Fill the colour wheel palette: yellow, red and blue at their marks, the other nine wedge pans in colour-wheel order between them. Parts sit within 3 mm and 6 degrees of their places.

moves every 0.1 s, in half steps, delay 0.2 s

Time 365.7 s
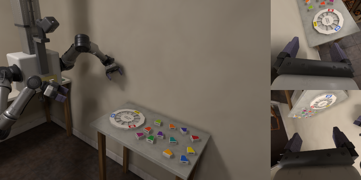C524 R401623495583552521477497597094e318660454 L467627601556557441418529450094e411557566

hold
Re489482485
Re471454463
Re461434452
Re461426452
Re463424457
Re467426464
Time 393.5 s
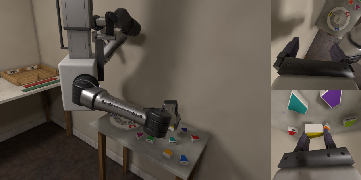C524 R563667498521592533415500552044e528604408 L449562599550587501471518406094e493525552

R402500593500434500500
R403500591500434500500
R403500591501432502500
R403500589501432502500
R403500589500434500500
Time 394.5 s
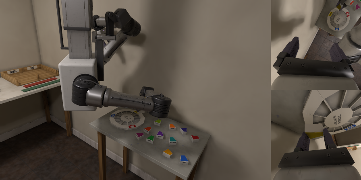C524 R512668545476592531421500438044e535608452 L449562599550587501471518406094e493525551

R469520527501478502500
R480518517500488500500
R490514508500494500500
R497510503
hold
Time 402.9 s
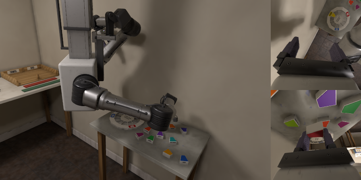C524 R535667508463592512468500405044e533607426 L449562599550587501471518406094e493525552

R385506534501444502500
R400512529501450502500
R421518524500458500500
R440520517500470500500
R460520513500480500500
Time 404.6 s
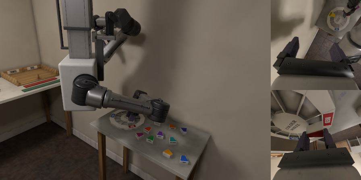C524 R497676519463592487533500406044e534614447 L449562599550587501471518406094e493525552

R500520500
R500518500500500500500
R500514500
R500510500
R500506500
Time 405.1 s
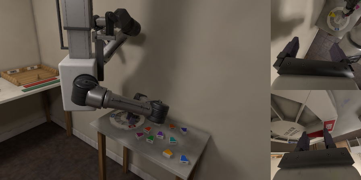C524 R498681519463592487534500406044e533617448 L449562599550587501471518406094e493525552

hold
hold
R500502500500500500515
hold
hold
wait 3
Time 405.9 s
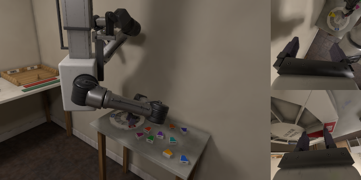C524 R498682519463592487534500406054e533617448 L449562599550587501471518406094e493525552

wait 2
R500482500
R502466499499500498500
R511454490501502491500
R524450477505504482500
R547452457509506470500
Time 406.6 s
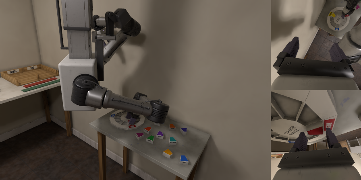C524 R498677518464592487534500406059e534613447 L449562599550587501471518406094e493525552

R565462441510508461500
R581478425513512456500
R590490416515512455500
R594496408515514461500
R592500409513514470500
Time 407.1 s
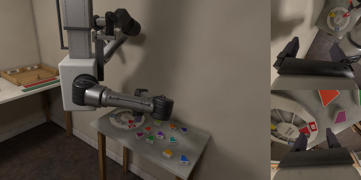C524 R514667504495600498526500403059e533600424 L449562599550587501471518406094e493525552

R590500409510514480500e458482392
R588500410509512489500
R588500408508512498500
R585502407504514507500
R583504407502514518500
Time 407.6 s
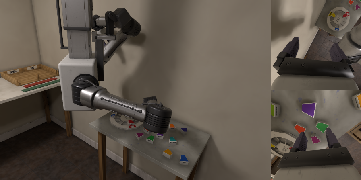C524 R539667480516598508514506401059e522596396 L449562599550587501471518406094e493525552

R583508407501512527500
R581514406497512537500
R575518408495512542500
R566520419493510544500
R553522432491508543500
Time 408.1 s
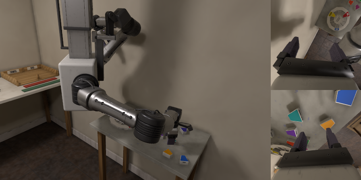C524 R561669454493599508500508400059e518597390 L449562599550587501471518406094e493525552

R539520451492506534500
R525518468494504525500
R515514480494502515500
R506510492496500508500
R501504497
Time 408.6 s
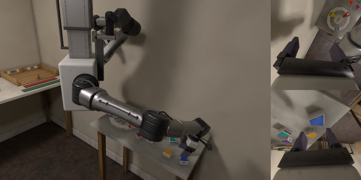C524 R572674440463593504492501400059e524603400 L449562599550587501471518406094e493525552

hold
hold
R500516500
R500532500
R500536500
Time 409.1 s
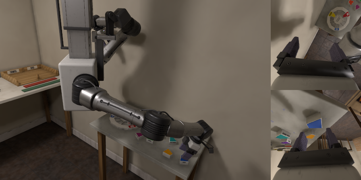C524 R573676439461592503492500400059e524604401 L449562599550587501471518406094e493525552

R500530500500500500479
R500520500
R500512500
hold
R500502500
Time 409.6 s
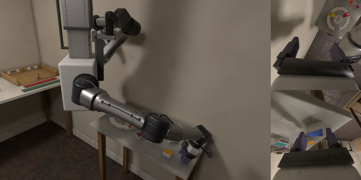C524 R573683439461592503492500400054e525608403 L449562599550587501471518406094e493525552

hold
hold
R500484500500500500490
R498466501500500500490
R497450503500502500490e500466487
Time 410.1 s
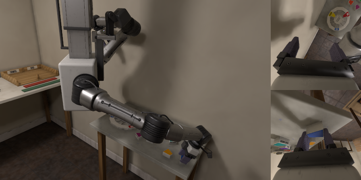C524 R573682439461592503492500400044e525607402 L449562599550587501471518406094e493525552

R489448512500506500500
R474450530500514500500
R455458549501522502500
R433470571501532502500
R417480588500540500500
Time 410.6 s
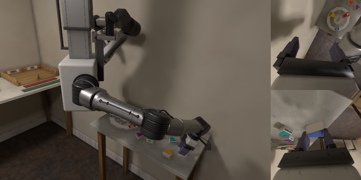C524 R567670445462592506483500401044e523599397 L449562599550587501471518406094e493525552

R412490596502544499500
R410496599503544501500e496496493
R409500600503546501500e500496500
R410498599500546500500e508496512
R410500597501546502500e513500519
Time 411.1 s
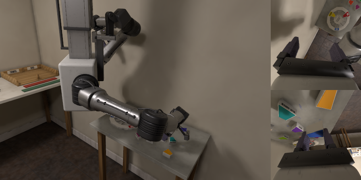C524 R544667470467592521446500416044e520597393 L449562599550587501471518406094e493525552

R410502597503544501500e519502532
R410500599502544499500e527496544
R410500599500546500500
R410500597501546502500
R412498596503544501500
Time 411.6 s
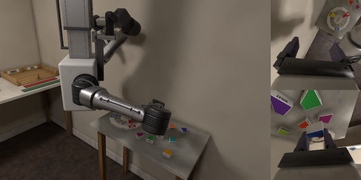C524 R520667496479592532417500445044e526597404 L449562599550587501471518406094e493526551

R412502596500544500500
R412500596500546500500
R412500596501546502500
R413500594503546501500
R419504586502542499500
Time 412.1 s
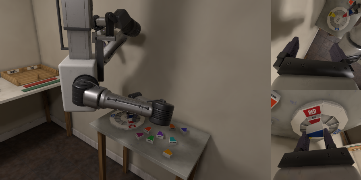C524 R496667521493592538402500482044e534607432 L449562599550587501471518406094e493526551

R426510577500538500500
R444518560500530500500
R458522545500524500500
R471522528500516500500
R482518516500508500500
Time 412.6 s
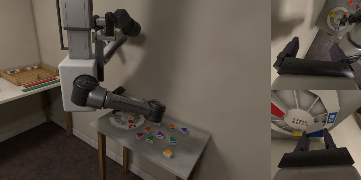C524 R478670540506592539401500514044e530624460 L449562599550587501471518406094e493526551

R492514507500504500500
R497508503
hold
R500502500
hold
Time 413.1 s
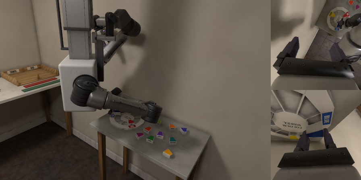C524 R476673542507592539402500518044e528627464 L449562599550587501471518406094e493526551

hold
R502510499e499498496
R502520499e496504495
R502524499500502500500e496510495
R499522498
R500518500
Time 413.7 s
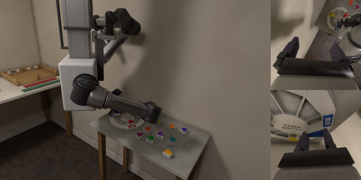C524 R476677542507592538402500518044e527628464 L449562599550587501471518406094e493525552

R500516500
R500514500
R500512500
hold
hold
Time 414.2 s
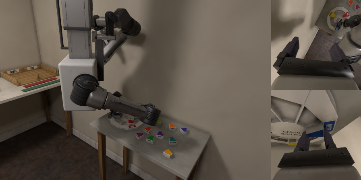C524 R476681542507592538402500519044e526631463 L449562599550587501471518406094e493525552

R500502500500500500515
hold
hold
hold
hold
hold
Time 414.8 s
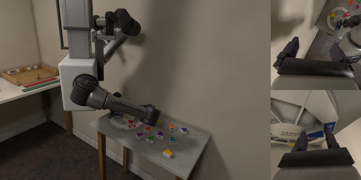C524 R476682542507592538402500519059e526631463 L449562599550587501471518406094e493525552

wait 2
R500482500
R503466497500498500500
R513454487496492495500
R525448473494482487500
R543450450489468478500e534412470
R561460429484454471500e537396446
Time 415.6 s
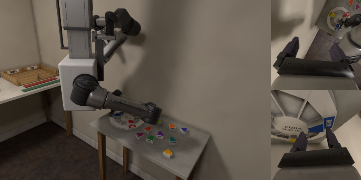C524 R478674540508592537401503515059e529623462 L449562599550587501471518406094e493525552

R580476411481440466500e529388423
R590492397475432464500e520388407
R595498393473428463500e508390403
R595500393474426464500e495394403
R593500393473426469500
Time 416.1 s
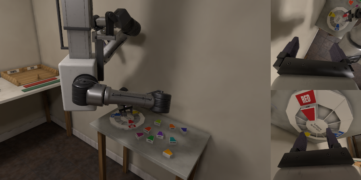C524 R497667518519594529412529463059e536595441 L449562599550587501471518406094e493525552

R593500392474428471500e473434391
R590500397474428473500e466444397
R588500397473428475500e461446406
R589500399474428477500e457450415
R587504400474430479500e457458428
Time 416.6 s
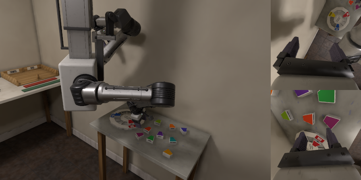C524 R522667490528593523466532412059e529575414 L449562599550587501471518406094e493525552

R583508405477432482500e460470437
R577514414478436484500e465492438
R572518417480440485500e467514437
R569522421483444487500e468528441
R559522430486450488500e474530454
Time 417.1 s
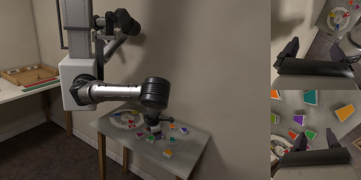C524 R544669465531593522529513405059e518570395 L449562599550587501471518406094e493524552

R544520450489462491500e484524471
R528516470494474494500e489520480
R516512484497486497500e494518487
R506506494497494499500e498512494
R503502497
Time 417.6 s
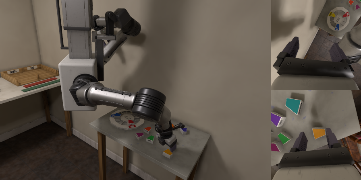C524 R557674451530592524561501421059e514576387 L449562599550587501471518406094e493525552

hold
hold
hold
R499516503e501524496
R500532500e498544488
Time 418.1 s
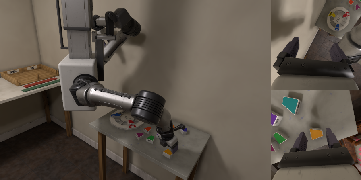C524 R557675450530593524562500421059e514577387 L449562599550587501471518406094e493525552

R497536499e499546490
R500528500500500500479e500534494
R503518501e498528494
R500512500
hold
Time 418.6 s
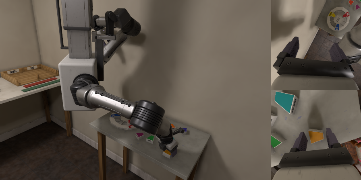C524 R558682451529593524562500422058e514586385 L449562599550587501471518406094e493525552

R500500500
hold
hold
hold
R500484500500500500490e489500487
R500466500e480506477
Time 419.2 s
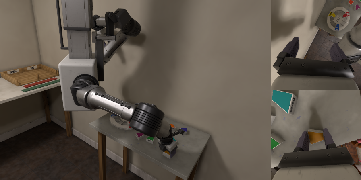C524 R557683450529593523562500421044e514587385 L449562599550587501471518406094e493525552

R497454505500504500500e477508474
R492448515500510500500e480512479
R485450537500522500500e496514495
R473460559500534500500e519516519
R459470587500552500500e547520552
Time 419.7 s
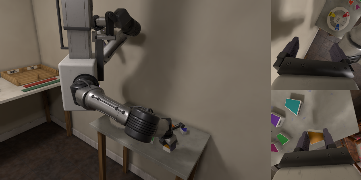C524 R556671454531593521555500417044e509590380 L449562599550587501471518406094e493524552

R448480610500564500500
R443490620500570500500
R443496620502572499500
R442500618502574499500
R442500618500574500500
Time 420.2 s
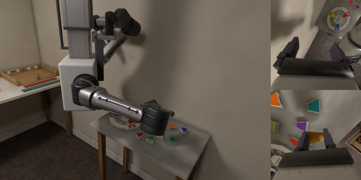C524 R542666482538593501502500400044e527597404 L449562599550587501471518406094e493525552

R440500619500572500500
R438502619500572500500
R436502620500572500500e508516666
R438500617500570500500e497478665
R445502609500566500500e485482646
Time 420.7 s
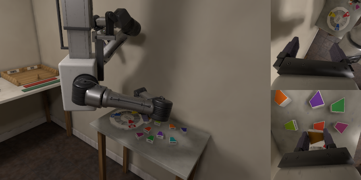C524 R525667514530593477439500421044e535607448 L449562599550587501471518406094e493525552

R450512598500560500500e475492624
R459520579502548499500e474502595
R469520559502534499500e477516564
R479520538502524499500
R487518523502514499500
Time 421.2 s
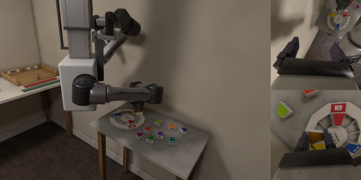C524 R513670537515592465409500459044e529606478 L449562599550587501471518406094e493525552

R494514513500508500500
R499510504
hold
hold
R500500500
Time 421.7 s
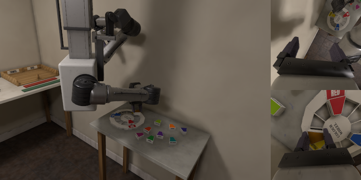C524 R511673541513592464406500467044e527609482 L449562599550587501471518406094e493525552

hold
R500502500
R500510500
R500518500
R500522500
R500520500
R500518500
